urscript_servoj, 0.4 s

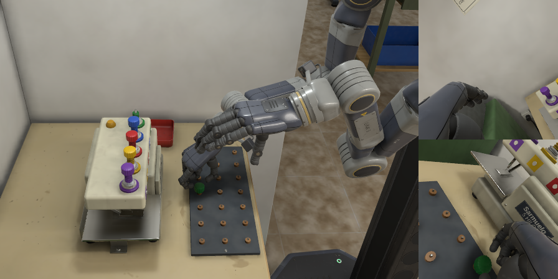R joints 28 8 -49 84 6 -53 -1, 479 -75 798, 0 0 -100, 93 36 0, 21, tips 17 22 106, 17 72 108, 6 43 74, -10 40 66, -21 39 60. L joints -55 29 60 136 -9 -84 -22, 467 191 1138, 47 0 -88, -88 -1 -47, 96, tips 15 12 123, 21 -106 124, 4 -106 125, -13 -107 122, -28 -104 102. Torso joints 667. Base. Camera 610 819 1661, -13 -78 -62, -99 14 4
servoj([0.4845, 0.1348, -0.8469, 1.4746, 0.1077, -0.9216, -0.0133]) # right
rq_move(200) # right
set_thumb([0.017, 0.022, 0.106]) # right
set_index([0.017, 0.072, 0.108]) # right
set_middle([0.006, 0.043, 0.074]) # right
set_ring([-0.010, 0.040, 0.066]) # right
set_little([-0.021, 0.039, 0.060]) # right
servoj([-0.9660, 0.4988, 1.0475, 2.3718, -0.1616, -1.4725, -0.3816]) # left
rq_move(0) # left
set_thumb([0.015, 0.012, 0.123]) # left
set_index([0.021, -0.106, 0.124]) # left
set_middle([0.004, -0.106, 0.125]) # left
set_ring([-0.013, -0.107, 0.122]) # left
set_little([-0.028, -0.104, 0.102]) # left
set_torso([0.667])
set_base([0.000, 0.000, 0.0000])

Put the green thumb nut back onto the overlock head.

servoj([0.4867, 0.1283, -0.8436, 1.4321, 0.1198, -0.8665, -0.0366]) # right
rq_move(201) # right
set_middle([0.006, 0.043, 0.073]) # right
set_base([0.000, 0.000, -0.0001])
